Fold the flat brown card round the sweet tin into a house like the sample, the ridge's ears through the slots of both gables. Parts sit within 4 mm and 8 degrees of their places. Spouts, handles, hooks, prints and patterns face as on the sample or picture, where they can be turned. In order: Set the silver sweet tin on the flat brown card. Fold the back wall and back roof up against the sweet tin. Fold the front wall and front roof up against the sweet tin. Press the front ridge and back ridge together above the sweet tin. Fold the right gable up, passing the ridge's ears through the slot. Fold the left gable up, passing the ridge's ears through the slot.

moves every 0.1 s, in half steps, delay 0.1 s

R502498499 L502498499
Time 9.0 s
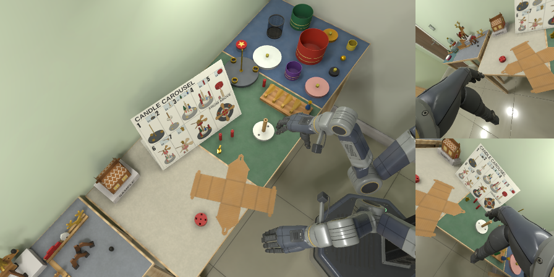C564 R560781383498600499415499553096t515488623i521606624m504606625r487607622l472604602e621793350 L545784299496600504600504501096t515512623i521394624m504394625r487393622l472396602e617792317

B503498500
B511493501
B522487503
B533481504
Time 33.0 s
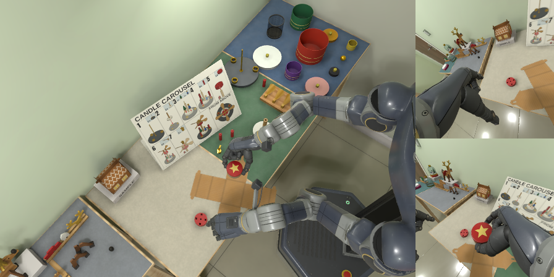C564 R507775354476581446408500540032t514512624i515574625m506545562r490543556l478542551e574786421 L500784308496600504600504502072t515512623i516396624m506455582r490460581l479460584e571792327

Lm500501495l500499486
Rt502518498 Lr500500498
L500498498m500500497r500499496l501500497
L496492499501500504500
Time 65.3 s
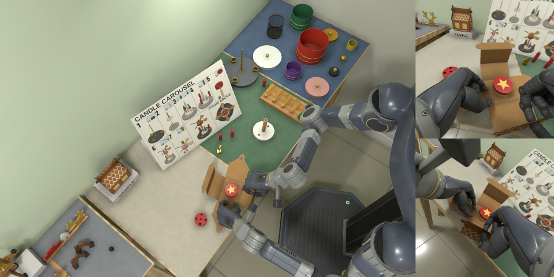C564 R525828347492599488405496532000t518534607i520546606m506544567r491541559l479540554e588802413 L504837340515576564597500477010t515471624i515436625m506456574r490460566l479461559e586810258

hold
Rm500501498r500501498
hold
hold
R496492501503500506500
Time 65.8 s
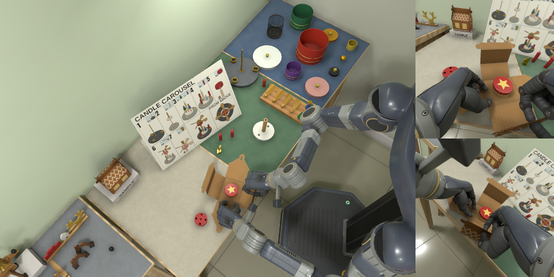C564 R525828347492599488405496532000t518534607i520547606m506545563r490542556l478541552e588802413 L504837340515576564597500477010t515471624i515436625m506456574r490460566l479461559e586810258

R490484502504500511500
R483478505505500517500e489490508
R477474508508500521500i502489492r500501499l500501499
R471474511508500521500
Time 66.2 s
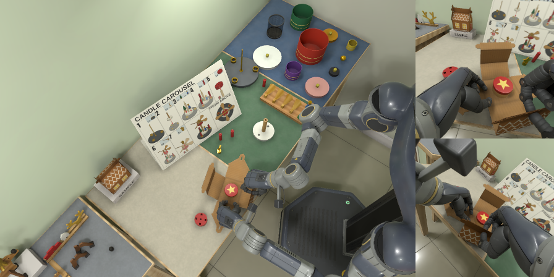C564 R522824348482598491406486531000t518534607i520547606m506545563r490542556l478541551e587801413 L504837340515576564597500477010t515471624i515436625m506456574r490460566l479461559e586810258

R467480512505500517500 Lt491501500
R464488512505500515500
R462494513504500513500
R462502513504500510500
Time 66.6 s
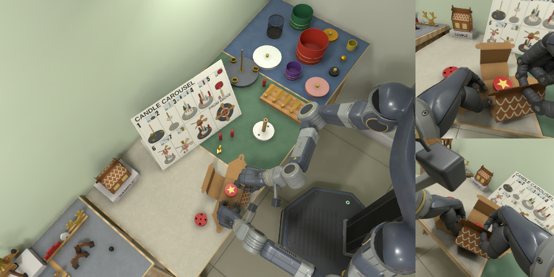C564 R514820351469595495409472530000t518534607i520547606m506545563r490543555l478542551e585799415 L504837340515576564597500477009t515470625i515436625m506456574r490460566l479461559e586810258

R462510513503500508500e491490508
R464516512503500508500
R468518514503500508500t500509494i503489490
R476518512501500506500 Lt490503500
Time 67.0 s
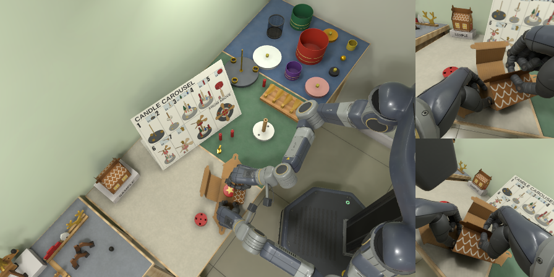C564 R505823353464593497411466529000t517534607i520547607m506545563r490543555l478542551e584797416 L504837340515576564597500477008t515469624i515436625m506456574r490460566l479461559e586810258

R484516511 Lt490504500
R491510510500502502500
hold
Lt490505499
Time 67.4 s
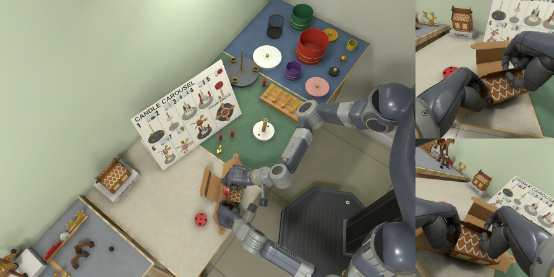C564 R502825354462592498411464529000t517535606i520547607m506545563r490543555l478542551e584798416 L504837340515576564597500477008t515469625i515436625m506456574r490460566l479461559e586810258

hold
R503502508t499506497i502491492 Lt490506499
R515494504503500506500t500502499i501497498 Lt490506500
R528484497504500513500t500499500i500501500
R535476494505502517500t500498500i499502501e512508502
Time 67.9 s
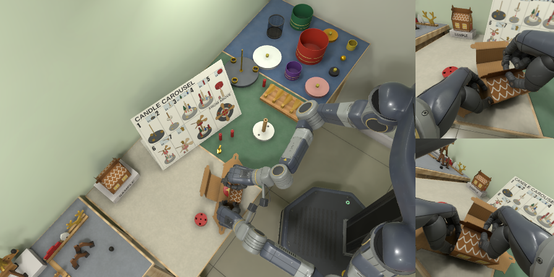C564 R503824354461592498412463529000t517535606i520547607m506545563r490543555l478542551e584798416 L504837340515576564597500477009t515470624i515436625m506456574r490460566l479461559e586810258

R539472491505502517500t500496501i499503502
R542476487505500515500t500495500i499504501 Lt490506501
R546482484505500515500t499489500i498518500m500500502r500498504l500498504
R546486484504500513500t499490499m500498507r500499503l500499503
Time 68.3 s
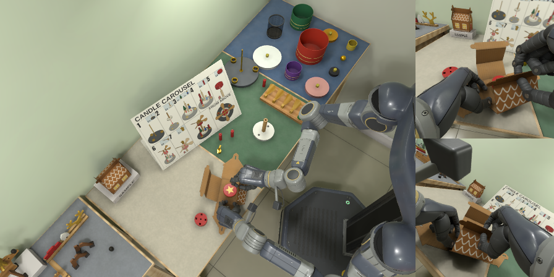C564 R511818352449586502418451528002t517531607i520550608m506545563r490543555l478542551e588800416 L504837340515576564597500477009t515470624i515436625m506456574r490460566l479461559e586810258

R544488484504500511500m500499509r500498507l501498506e508506497 Lt490507500
R538486487498498500500t500498500i499504500m500499507r500499504l501499502
R533480488494498489500m500500505l500500502
R523474492488498480500r500500502l500500502 Lt490507501
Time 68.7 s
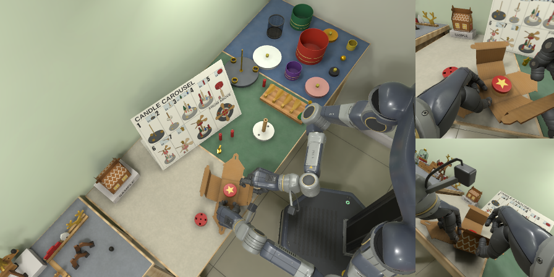C564 R520815349443582503421445527019t516521606i518567608m506543571r490540562l479540556e590802415 L504837340515576564597500477009t515470624i515436625m506456574r490460566l479461559e586810258

R517472493485496474500t500502500r500500502
R513472496485496474500t500504500r500500502
R511476496488498476500t500505500r500500502l500500502 Lt490508500
R508486497492498487500r500500502
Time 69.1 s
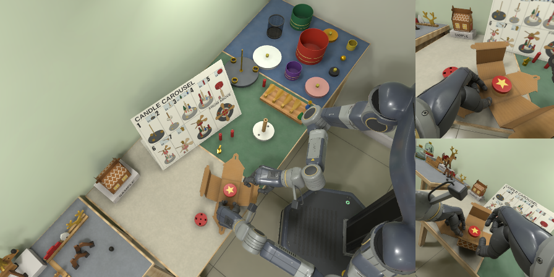C564 R525810347459591493412462529017t517523607i517567608m506543574r490540564l478540558e590803413 L504837340514576564597500478009t515470625i515436625m506456574r490460566l479461559e586810258

R504496499497500496500t500503500
Rl501499501
Lt491508501
R498500502500500500500t501503500i501496500 L502508500498502500500t491514501i500494501
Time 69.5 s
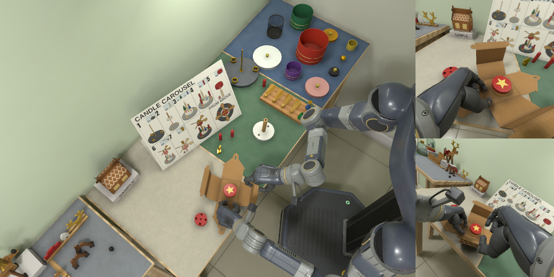C564 R526808347465593490410469530013t517527607i517567608m506543574r490540566l478539559e589803412 L504837340514576564597500478009t515470624i515436625m506456574r490460566l479461559e586810258

R495502519495498495500t501504500i501495500e509496519 L494498501498510500500t492524500i500486501
R489504540492498489500i501495500 L484484499498516500500t492536497i500479500
R483506566487500484500t500503500i500497500 L479472481498514500500t494541493i499475499e457472471
R478510585482500479500 L481460461498506502500t502529494i500476499e477476469
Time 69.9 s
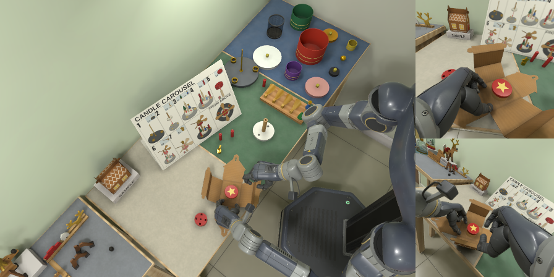C564 R524809351469594487408474530007t518531607i518563608m506543574r490540566l479539560e591803415 L502836340519576562596500471036t509491625i515423626m506456574r490460566l479461559e581807256

R475518593482498475500 L488444453497498507500t507511499i500481499e495484472
R475530591482498477500t500500498i500496498m500501500l500500499 L496428462494494511500t507499502i500487498e500488476
R477550571485498484500t500501500i500499500l500501500 L505412479489492516500t504495503
R482566548490500491500t500502498i500496498l500500499 L513404496485490519500t502496502
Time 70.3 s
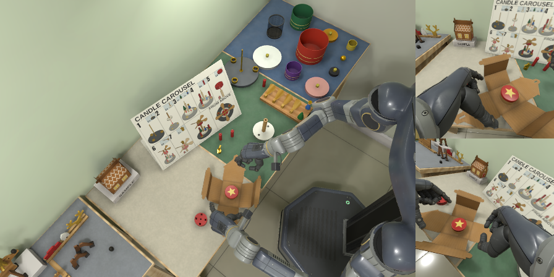C564 R519813370486595474405495532004t518532606i518561608m506543574r490540566l479539560e602802425 L498824331515579560596503471075t513516621i515396624m506456574r490460566l479461559e578803249

R487578529495500497500t500501501i500501501l500500501 L524414512483488519500
R487580518498500500500e538516485 L535430529481486519500
R490574514498500502500t500499501e529512489 L544456545479482518500
R492564512 L548478555480482514500
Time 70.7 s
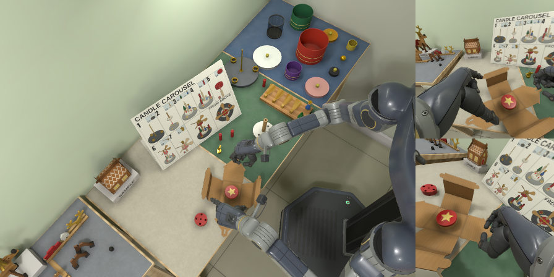C564 R515830378490594469405500531003t518534606i518560608m506544574r490540566l479539560e612805423 L503805333498587549597514479072t515512623i515394624m506456574r490460566l479461559e575802249

R495546507 L540490546486486511500
R498528502l500500499 L527494530489490508500e476496526
R500518500 L516498513494494503500e484494511
R500514500
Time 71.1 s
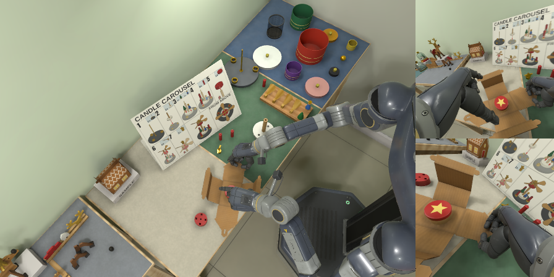C564 R514841380489594468405500531004t517533606i518560608m506544574r490540566l479539560e615807421 L510802342485592537597521488072t515512623i515394623m506456574r490460566l479461559e569802257

R502508500
L500500500
hold
Ri499501500
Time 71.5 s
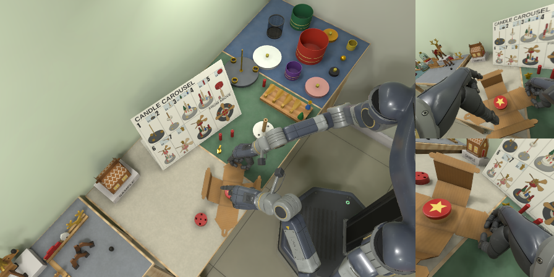C564 R514842379489594468405499531004t518533606i518560608m506544574r490540566l478539559e616808420 L511802343485592537597521489072t515512623i515394623m506456574r490460566l479461559e568802257

hold
hold
R502494500
R500480500t499499502
R489476498498490500500t500500501
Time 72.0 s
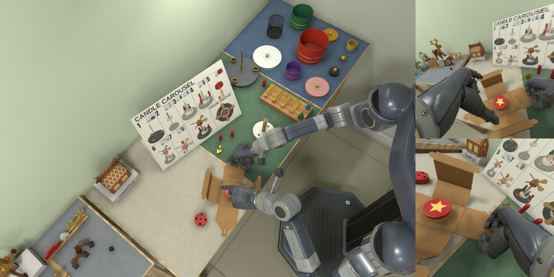C564 R514842379489594468405500531004t518533606i518561607m506544574r490540566l478539559e615807420 L511802343485592537597521488072t515512623i515394623m506456574r490460566l479461559e568802257

R481482493498482500500
R480494491500482500500
R483504495500486500500t500500499
R491510497500492500500
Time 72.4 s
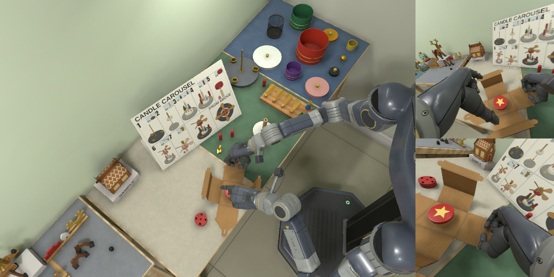C564 R510838378493594467402500521004t518533607i518561608m506544574r490540566l478539559e609804425 L511802343485592537597521488072t515512623i515394623m506456574r490460566l479461559e568802257

R498514498500496502500
R502516498e502500502
R502514500
R502508502
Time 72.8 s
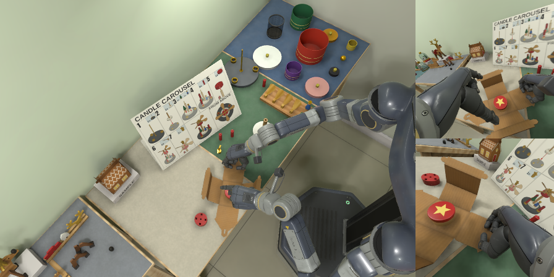C564 R509841378494594467401500517004t517533606i518561608m506544574r490540566l478539559e608803426 L511802343485592537597521488072t515512623i515394623m506456574r490460566l479461559e568802257

hold
Rt500500501
Ri500500501
R502506500 Lt499506498
Lt498515493
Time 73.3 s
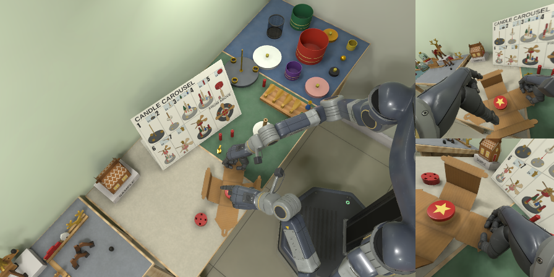C564 R509842378493594466401499517004t518533606i518561607m506544574r490540566l478539559e609803426 L511802343485592537597521488072t515512623i515394623m506456574r490460566l479461559e568802257

Ri500500501
Rt499500502 Lt499510495
hold
hold
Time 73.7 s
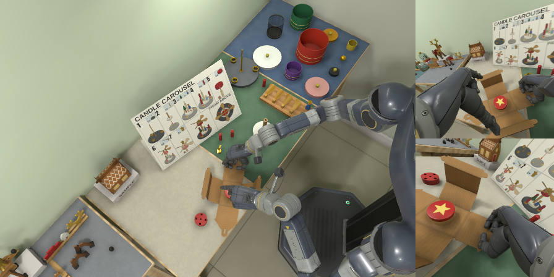C564 R509842378493594467401499517004t518533606i518560608m506544574r490540566l478539559e609803426 L511802343485592537597521488087t513527616i515394623m506456574r490460566l479461559e568802257

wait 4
Ri499500500
R502508500t498500501
L500500498
hold
hold
hold
L512504512499496508500
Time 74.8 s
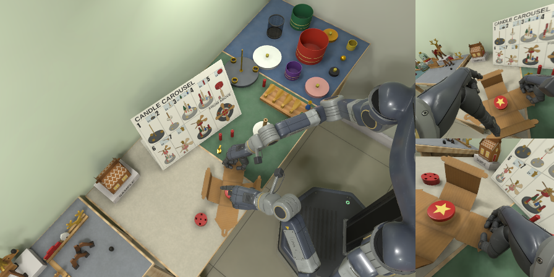C564 R509842378493594466401499517004t518534606i518561608m506544574r490540566l478539559e608803426 L511802342485592537597521488088t513528616i515394623m506456574r490460566l479461559e568802257

L523510527501490516500
L535512541502486522500
L542516546500484526500
Rt499499501 L539522538501486530500e539524528
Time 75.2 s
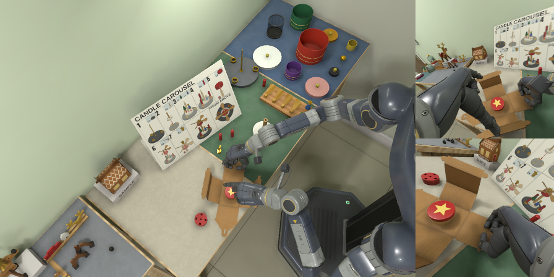C564 R509842378493594466401499517004t517534606i518561608m506544574r490540566l478539559e608803426 L515804348473589536595531495088t513528616i515394623m506456574r490460566l479461559e573806262

L529526526501488532500
L513528514501494532500
L497528507498500527500
L470518505499500508500
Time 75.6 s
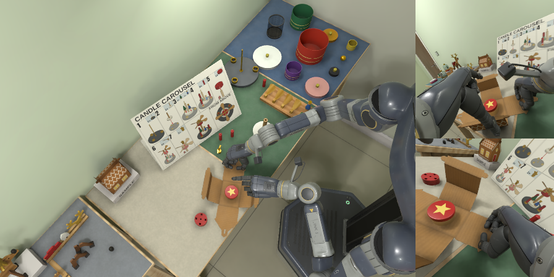C564 R509842378493594466401499517004t518533606i518561608m506544574r490540566l478539559e608803426 L520809354450580533585552503088t513528616i515394623m506456574r490460566l479461559e582811265

L448506507500500488500
L441502508500500476500e449486523
L437500509501500471500e426472519
Ri500500499 L437500511501500471500e426466517
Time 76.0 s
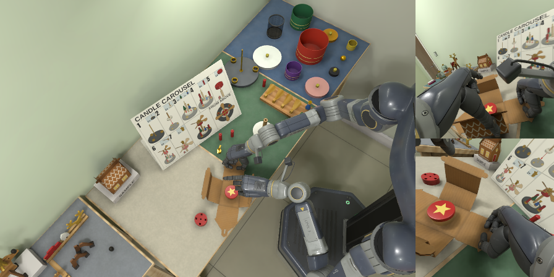C564 R509842378493594466401499517004t518533606i518561608m506544574r490540566l478539559e608803426 L511812356454582533588548503088t513528616i515394623m506456574r490460566l479461559e577809267

L439502510502500475500e434466515
L439506510501500482500
Ri500500501 L442510508500500486500
Ri500500501 L454514506501500484500
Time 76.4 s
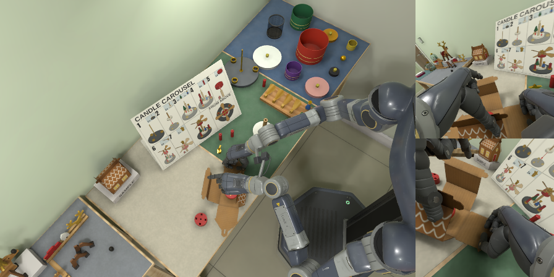C564 R509842378494594466401499517004t518534606i518561607m506544574r490540566l478539559e608803426 L497814358470589533595531503088t513528616i515394623m506456574r490460566l479461559e562802271

L468516503503500479500t500499501
Rt498499501 L484516501502500475500
L496516499500500474500t501499500
L500510498499500484500t500504497
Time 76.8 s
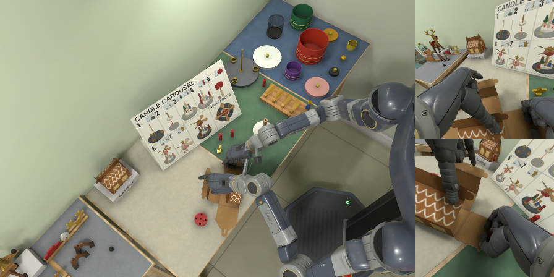C564 R509842378493594466401499517004t518533606i518560608m506544574r490540566l478539559e608803426 L490817359485593534599515503084t514524618i515394623m506456574r490460566l479461559e556797273

hold
L502498500500500500500t500502499
Ri499501501
L500500500t500500501
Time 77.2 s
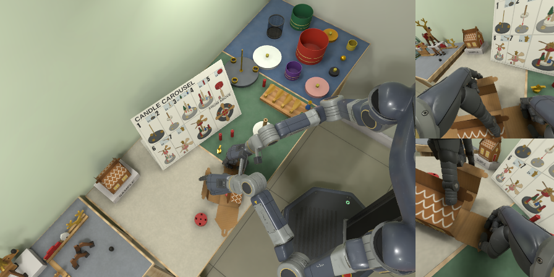C564 R509842378493594466401499517004t518533606i518560608m506544574r490540566l478539559e608803426 L490819359492594534600507503088t514528615i515394623m506456574r490460566l479461559e554796274

Lt500499501
L502498500t501484507
Rt498500501 L511494496t501485506e499498494
L523492494500500498500e503500491
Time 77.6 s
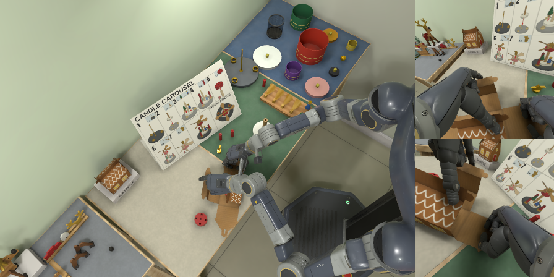C564 R509842378493594466401499517004t517533606i518560608m506544574r490540566l478539559e608803426 L490819359492594534600507503085t514525618i515394623m506456574r490460566l479461559e554796274

L527490493t501491503e507504493
L527490493t500498501e509506494
L527492493e507508495
Ri499502501 L528492495500500498500t500502499
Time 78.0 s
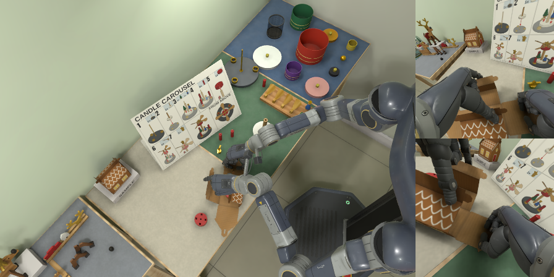C564 R509842378493594466401499517004t517533606i518560608m506544574r490540566l478539559e609803426 L496817358493594534600506503070t515510623i515394623m506456574r490460566l479461559e556797273

L530492495
L527492493502500498500
L527494493
L523494494500500498500
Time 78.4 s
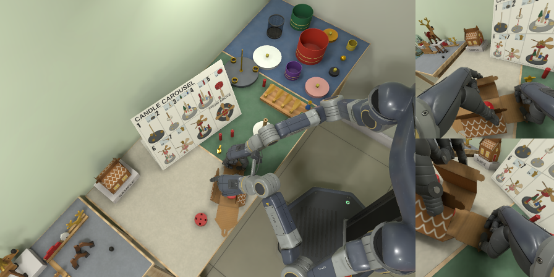C564 R509842378493594466401499517004t517534606i518561608m506544574r490540566l478539559e608803426 L502815357494594534600505503073t515513622i515394623m506456574r490460566l479461559e558799271

L514496498
hold
L502500500
Rt499499500
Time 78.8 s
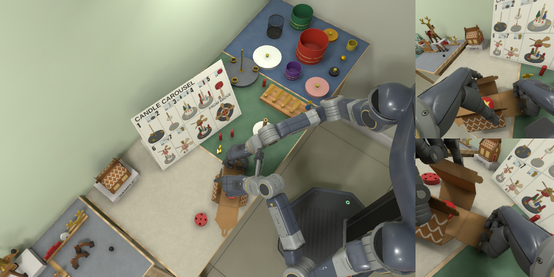C564 R509842378493594466401499517004t517534606i518561608m506544574r490540566l478539559e609803426 L505814356495594534600504503073t515512622i515394623m506456574r490460566l479461559e559800271

Lt498513495i506503502
Lt499504499i507506502
Lt501492503i506518505
Lt503481505i504519504
Lt504468506i502519503
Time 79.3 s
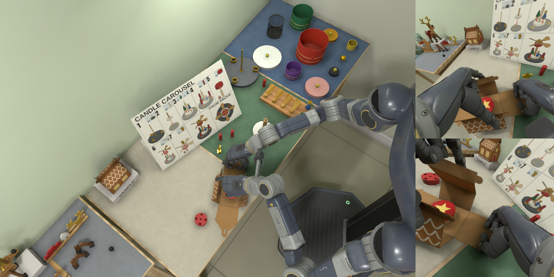C564 R509842378493594466401499517004t517533605i518560607m506544574r490540566l478539559e609803426 L505814356495594534600504503073t514517621i521401626m506456574r490460566l479461559e559800271

Lt505464503i501519501
Lt504466499i499519499
Li499518498
Li498518497
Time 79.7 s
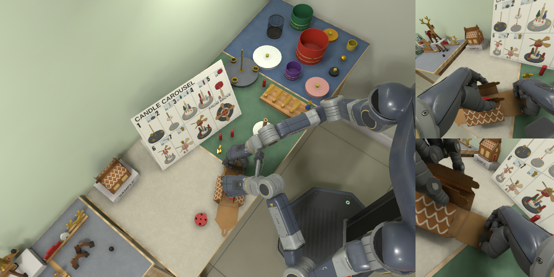C564 R509842378493594466401499517004t517533605i518560607m506544574r490540566l478539559e609803426 L505814356495594534600504503022t520478627i523426629m506456574r490460566l479461559e559800271

Ri499502502 Li499516496
Rt499500500 Li498516495
Li498517493
Li498516493
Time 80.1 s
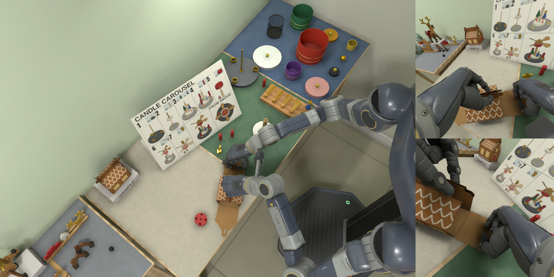C564 R509842378493594466401499517004t517533605i518560607m506544574r490540566l478539559e609803426 L505814356495594534600504503001t521467625i521446625m506456574r490460566l479461559e559800271

Lt499498500
Lt498495499i501506497
Lt498490498i501499501
Lt498487496i501492503
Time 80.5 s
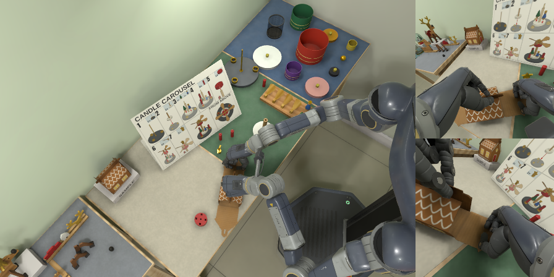C564 R509842378493594467401499517004t517533605i518560607m506544574r490540566l478539559e609803426 L505814356495594534600504503000t519471626i518455621m506456574r490460566l479461559e559800271

Lt498485495i503487504
Lt497486495i503488503
hold
Lt496511504i500509498
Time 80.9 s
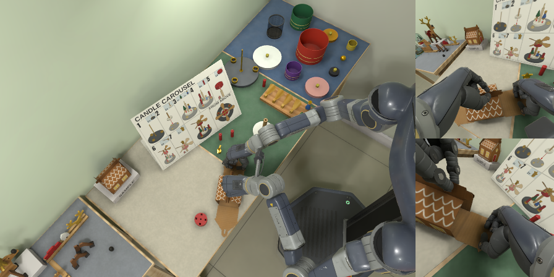C564 R509842378493594467401499517004t517533605i518560607m506544574r490540566l478539559e609803426 L505814356495594534600504503000t517458622i521442626m506456574r490460566l479461559e559800271

Rt500500499i499503503 Lt496523506i499510498
Lt499512503i495502499
Rt501500500 L499504494500502498500t501502500i494493501
Rt500500502 L498508486500504498500t502495498
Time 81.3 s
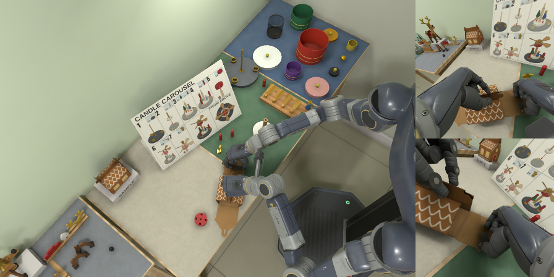C564 R509842378493594467401499517004t517534604i518560608m506544574r490540566l478539559e609803426 L505814356495594534600504503006t513472626i520448625m506456574r490460566l479461559e559800271

Rt500500502 L497510484501504496500
L497508484501504496500
L497508484499504496500t500499500
L498510486
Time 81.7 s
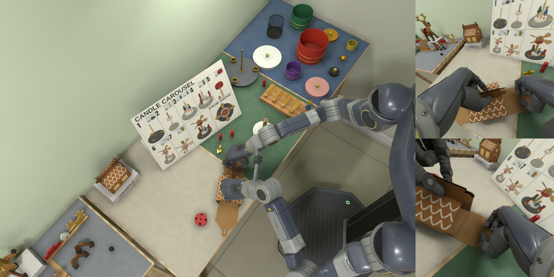C564 R509842378493594467401499517003t517534606i518560608m506544574r490540566l478539559e609803426 L504816353499594535600502500005t515468624i515440626m506456574r490460566l479461559e561801269

Rt500499501 L498510486500502498500
Ri499504502 L500508486t500499500
L501506492i500500499
hold
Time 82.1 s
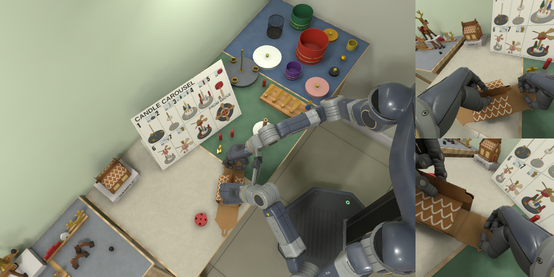C564 R509842378493594466401499517003t517534606i518560608m506544574r490540566l478539559e609803426 L504818350501594534600500498005t515468625i515440626m506456574r490460566l479461559e563802267

Lt500499500
hold
Lt500498500
hold
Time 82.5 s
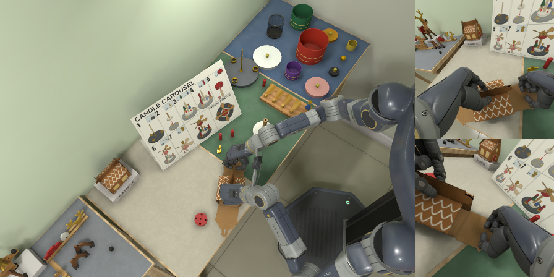C564 R509842378493594466401499517003t517534606i518560608m506544574r490540566l478539559e609803426 L504819350501594534600500498004t515467625i516440625m506456574r490460566l479461559e563802267

Rt500498502 Lt500504499i499494500
Lt500515499i499483500
Lt500527499i500472499
Lt500535497i501465497
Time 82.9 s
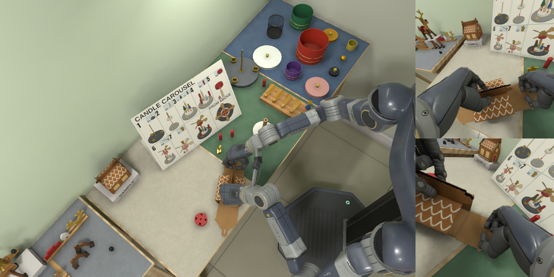C564 R509842378493594466401499517003t518534606i518561608m506544574r490540566l478539559e609803426 L504819350501594534600500498011t515471624i515434625m506456574r490460566l479461559e563802267

Lt501531497i501479499
Lt501522496i500495500
Rt500497501i499503501 Lt500506499i499505502
Lt499491502i499506501
